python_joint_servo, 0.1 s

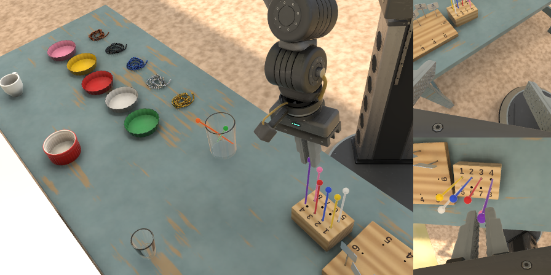R joints -48 139 31 100 -46 28 -1, 545 -376 201, 7 16 -98, -55 -81 -17, 10. L joints 85 35 -63 126 -65 4 -90, 446 29 287, 7 -73 -68, -99 3 -14, 110. Torso joints 736. Camera 1066 -449 834, -66 -15 -73, -9 99 -12
right.servo_j([-0.842, 2.427, 0.537, 1.742, -0.801, 0.482, -0.018])
right.gripper.move(0.010)
left.servo_j([1.490, 0.605, -1.103, 2.196, -1.128, 0.078, -1.575])
left.gripper.move(0.110)
torso.move(0.736)

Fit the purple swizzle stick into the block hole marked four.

right.servo_j([-0.850, 2.432, 0.537, 1.730, -0.796, 0.481, -0.020])
right.gripper.move(0.000)
left.servo_j([1.490, 0.604, -1.103, 2.195, -1.128, 0.079, -1.576])
